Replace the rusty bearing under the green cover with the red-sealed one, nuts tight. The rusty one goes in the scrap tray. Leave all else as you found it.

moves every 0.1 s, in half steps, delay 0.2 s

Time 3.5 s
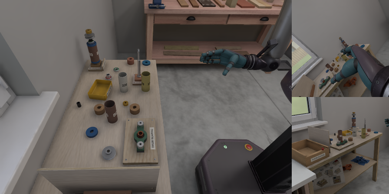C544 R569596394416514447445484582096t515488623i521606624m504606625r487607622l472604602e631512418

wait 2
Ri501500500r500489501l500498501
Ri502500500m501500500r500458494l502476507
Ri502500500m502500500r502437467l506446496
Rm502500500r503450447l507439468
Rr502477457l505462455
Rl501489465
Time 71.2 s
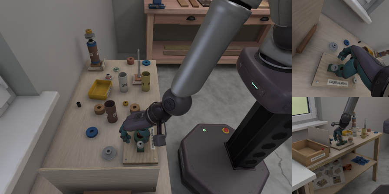C544 R491633329500600500402500522040t509517624i523573625m506573625r490540566l478539559e550500343

R485496499498508500500t508510498
R487498495498508500500t508506499
R490498492498508500500t508502500
R492498491500508500500t508499501
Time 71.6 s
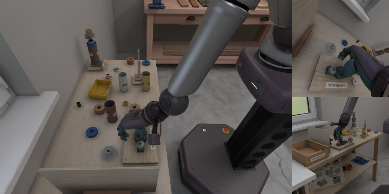C544 R489632330500600500403500526029t512529622i523573625m506573625r490540566l478539559e549501343

R495498487500508500500t507496502
R497498486500508500500t505493502
R501498487500508500500t502492502
R504498489500508500500t500490501
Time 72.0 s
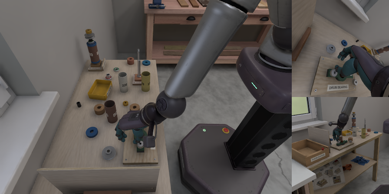C544 R487632328500600500405500530028t519530623i523573625m506573625r490540566l478539559e549501342

R506498489498508500500t499489501
R510500488498508500500t499488501
R512500491500508500500t498487502
R513502493t497486502
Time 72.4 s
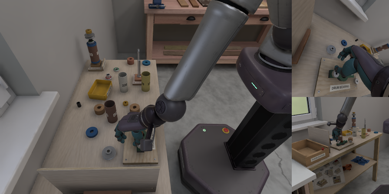C544 R487632327499600500406500535030t519528623i523573625m506573625r490540566l478539559e549502341

Rt495486502
Rt493487501
Rt492489501
Rt491492500
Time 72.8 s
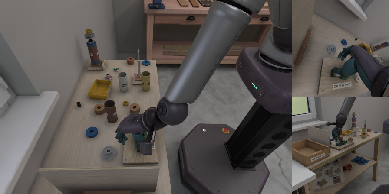C544 R488632325500600500407500537038t520520625i523573625m506573625r490540566l478539559e549502340

Rt491495500
R503502505500500500500t491498499
R504502499t491501499
R506502482500504500500t491503499
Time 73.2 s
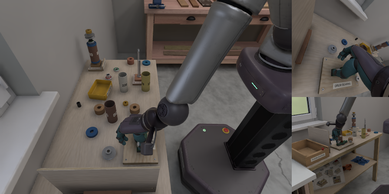C544 R488632325500600500407500537045t518513625i523573625m506573625r490540566l478539559e549502340

R516500478t491504499
R530500486t493505499
R539500502500510500500t497505500
R543502518500524500500t503504500
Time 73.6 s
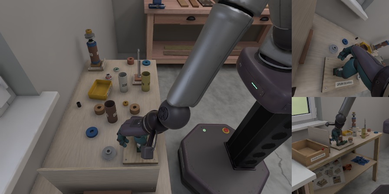C544 R490632322500600500408500539041t509517624i523573625m506573625r490540566l478539559e550502339

R534504524500542500500t506502500
R520504518500558500500t506501500
R510502510500560500500
R505500505500552500500
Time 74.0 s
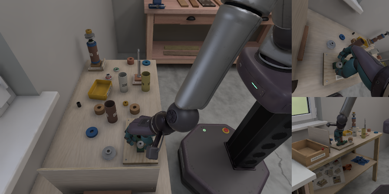C544 R496633325500600500416500555037t514521624i523573625m506573625r490540566l478539559e550502338

R505500503500536500500
hold
R502498502
hold
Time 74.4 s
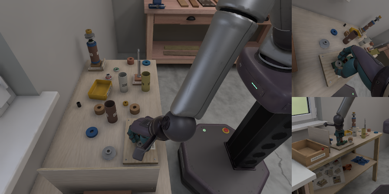C544 R496633325500600500432500573037t515521624i523573625m506573625r490540566l478539559e549505338

hold
hold
R502500500t500504500i500495500m500495500
hold
Rt500504500i500495500m500495500
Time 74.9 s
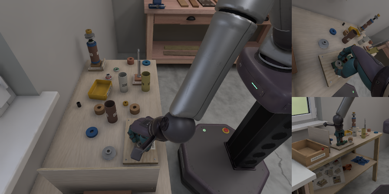C544 R496633325500600500432500574035t515521624i523572625m506572625r490540566l478539559e549505338

R500500502t500504500i500495500m500495500
Rt500504500i500495500m500495500
R500500502500492500500t500504500i500495500m500495500
R500498502500458500500t500504500i500495500m500495500
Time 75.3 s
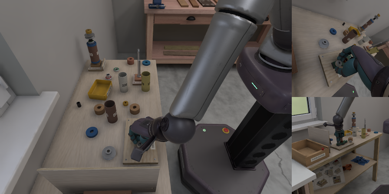C544 R496633325500600500432500574023t515527624i523565625m506565625r490540566l478539559e548505338

R500498502500420502500t500504500i500495500m501500500
R502498502500400502500t500504499i500498499m500498499e531468491
R504498501500398500500t501514496i499496498m500495497r500500498l501500498
R507500505502404498500t502523492i498492496m499490496r500500497e492480547
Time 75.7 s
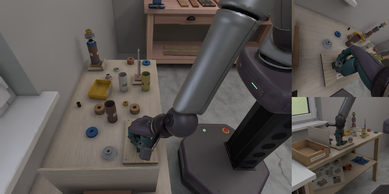C544 R495633325499600500413499549019t515527625i524560625m506563625r490540566l478539559e551502338

R507500505501402496500t502524492i498491497m499490496l501500497e455488616
R505498505500398498500t501523492i499490497m500489496r500500497e437498665
R503496503498390500500t499522492r500500497l500500498
R502498502496382501500i498488496l500500498
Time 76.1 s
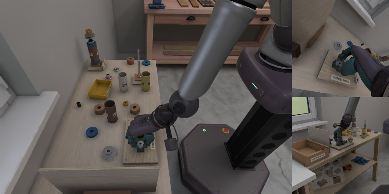C544 R496633325501600501400501497015t518531624i523560625m506562625r490540563l479539556e547499350

R502498502496374501500i498489496m499488495r500500497l500501498
R502498502498368500500
R501496504498364500500r500501497l500501498
R499496504498362500500e479630699
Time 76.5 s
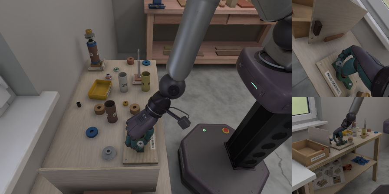C544 R497633324501600500423501436015t515531624i524558624m506562625r490540559l479540554e539504380

R495494507497378503500t502523492i499493498l500501498
R495490507497416503500i499494498r499501499
R495488505
hold
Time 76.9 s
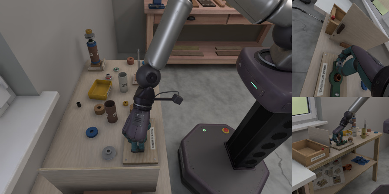C544 R497633325501600501480501402015t515530624i524558625m505562625r490541557l478541552e536522406

Ri498491497r500501499
hold
hold
R498494500t500513496i498494498m500492497
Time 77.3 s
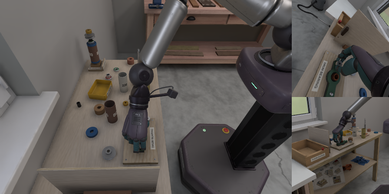C544 R497633325500600500487500401015t516531624i524559625m505562625r490542556l478541551e536524408

R498498500500508500500t500502500i500499500m500499500
R498498500500542500500t500498500i500502500m500502500
R498500498500582500500t500497500i500504500m500504500
R500500500500616500500t499493500i500510500m500508500r500499502l500499501
R502500500500632500500t499493500i500511500m500506500l500499504
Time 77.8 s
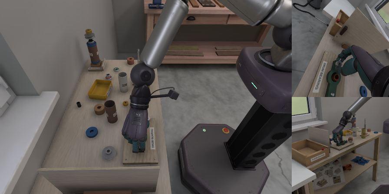C544 R496633325501600500471500404020t516528625i524561625m505565625r490542556l478541551e537520404

R501496504500636502500t499496500i500507500r500499506l500499503e530394285
R497494507501636504500m501501500r500499504l501499506
R496492509503626503500t500501500i499499500l501499504
R498494509503616503500r500500502l501499504
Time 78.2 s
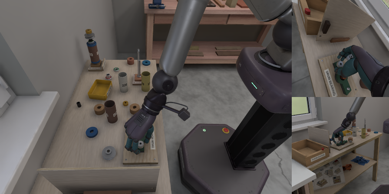C544 R497633324502600499416501446034t515522625i524571625m506571626r490541561l478540556e540503375

R499494506503606503500r500500502
R500496502503600503500r500500502e561500344
R500496500500594502500r500500502e536510400
R502498500500594500500r500500502e510518449
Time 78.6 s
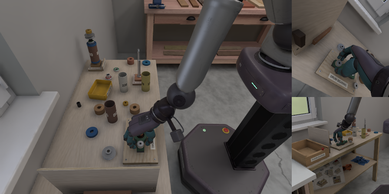C544 R496633325500600499400500504032t515523625i523570625m506571626r490540564l479539559e549499346

R502500502500604500500
R506502501502612498500
R510502500501588496500
R512502499501554496500
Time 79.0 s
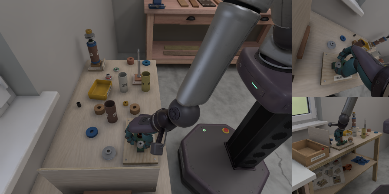C544 R495632325498600499417499556032t515523625i523570625m506571626r490540566l479539560e550502339

R508500500
hold
hold
hold
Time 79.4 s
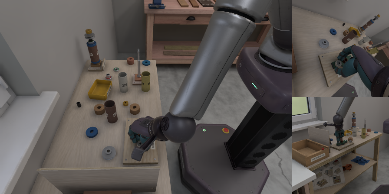C544 R496633325500600500432500574032t515523625i523570625m506571626r490540566l479539560e548505339

R500500502t500506500i500495500m500494500
hold
Ri500495500m500494500
Rt500505500i500495500m500494500
Rt499504500i500495500m500494500
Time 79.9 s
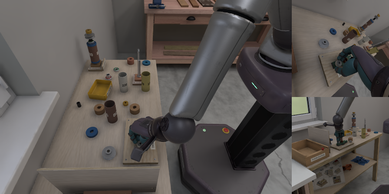C544 R496633325500600500432500574023t516528625i523566625m506566626r490540566l479539560e548505339

R500500502500492500500t499500500i500495500m500499499
R500498502500454502500t500506498i500498499m500496498
R500498500498414502500t501516495i499494498m499492496r500500498l500500498
R502498500500392500500t503525491i498491496m499489495r500500497e527466500
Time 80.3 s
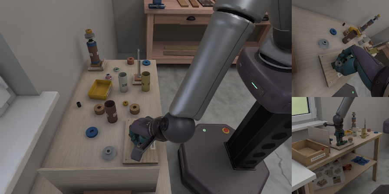C544 R496633325500600500428500570019t515528625i524562626m507563626r490540566l479539560e548504339

R504498501500392498500l501500497
R505498503502398498500t503526490m500489495r500500497e486480560
R505498503500400498500t502525491r500500497l501501497e459490617
R503498503500396500500
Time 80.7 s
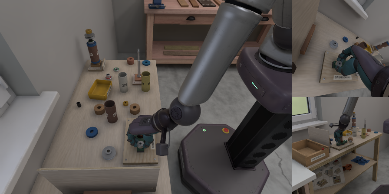C544 R496633325500600500402500520016t516530624i523560625m506561625r490540562l479539557e551500341

R502496502498390500500i499491497r500500497l500500498
R504498499498380500500l500500498
R504498499496368499500t500524491r500501497l500500498
R504498499496358499500
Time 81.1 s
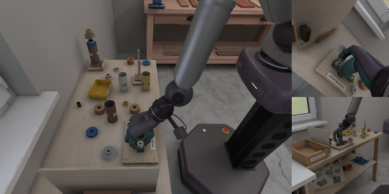C544 R496633325501600501407501463016t517531624i523561625m506562625r490540559l479540554e543500365

R501494504496362501500l500501498
R499490506498398502500e486600665
R497488507498440502500t504524491i499493498r499501499e497560591
hold
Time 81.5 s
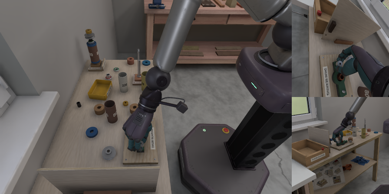C544 R497633325501600500455501411016t514531624i523560624m506562625r490541557l479541552e537515399

hold
R500490500i498491497r500502499l500501500
R500490500
hold
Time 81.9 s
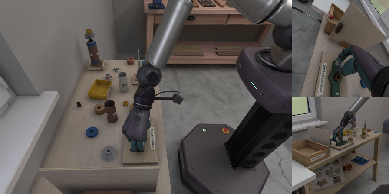C544 R496633325501600500466501406016t516531624i524561625m506563625r490542556l478541551e537518403

hold
R500494500t500512497i499495499m500494498
R500498500498508502500t500501500i501500500m500499500
R502500500500546500500t500498500i500502500m500502500
R502500500500590500500t500497500i500505500m500504500
R504500499500622500500t500494499i500508500m500508499r500498502l500499501
